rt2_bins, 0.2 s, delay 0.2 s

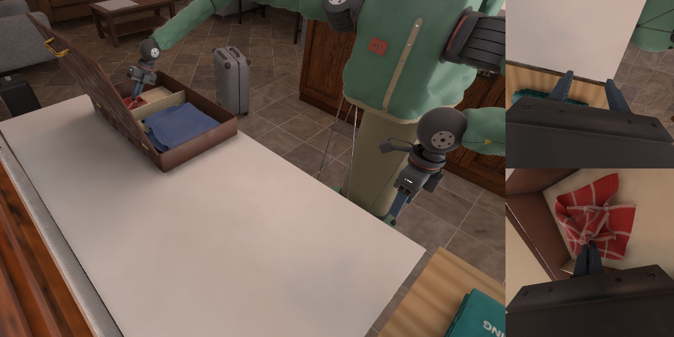R 675 -831 64, 54 0 -84, -84 1 -54, 3. L 550 295 190, 7 0 -100, -100 1 -7, 59. Base. Camera 1146 394 736, -52 -53 -67, -72 69 1

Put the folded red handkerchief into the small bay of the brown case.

0 125 128 122 128 120 128 255 128 128 128 128 128 128 119 128 128 128
